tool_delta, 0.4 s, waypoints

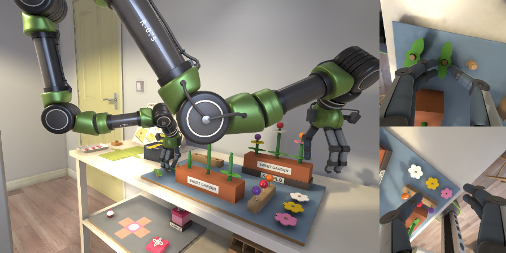R 345 168 537, 0 100 0, 9 0 -100, 79, tips 0 -49 146, 12 47 147, -12 47 147. L -72 314 862, -6 100 4, 56 0 83, 17, tips 0 17 145, 12 -18 146, -12 -16 146. Camera 1114, 0 16 99, 100 -3 0

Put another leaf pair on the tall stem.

R500500500500500500501t500500500i500500500m500500500 L495499460500500500485t500498499i500503499m500502499
